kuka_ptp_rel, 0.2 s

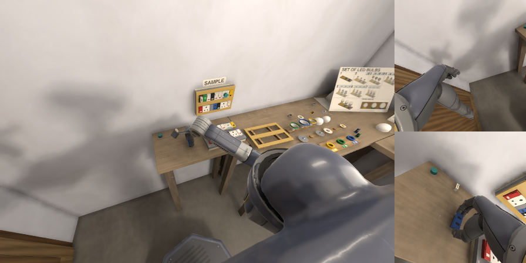R joints 64 48 -78 103 25 -79 41, 517 -288 33, 0 0 -100, 97 -26 0, 39, tips 15 19 124, 23 73 126, 6 73 125, -9 40 59, -21 39 53. L joints 83 93 -46 114 92 -97 32, 390 322 314, 0 0 -100, -100 0 0, 96, tips 15 12 123, 21 -106 124, 4 -106 125, -13 -107 122, -28 -104 102. Torso joints 522. Base. Head -35 45. Camera 100 -46 586, 58 -40 -70, -57 -82 0

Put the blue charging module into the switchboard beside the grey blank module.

R: PTP_REL {A1 -1.15, A2 2.57, A3 2.31, A4 1.16, A5 2.55, A6 -2.78, A7 0.30}
R: GRIP(24.4)
R: SET_ring({ring_x -0.9, ring_y 0.8, ring_z -1.3})
R: SET_little({little_x -0.3, little_y 1.1, little_z -1.7})
L: PTP_REL {A1 0.06, A2 -0.19, A3 -0.15, A4 0.17, A5 -0.15, A6 0.10, A7 0.00}
SET_torso({t1 1.3})
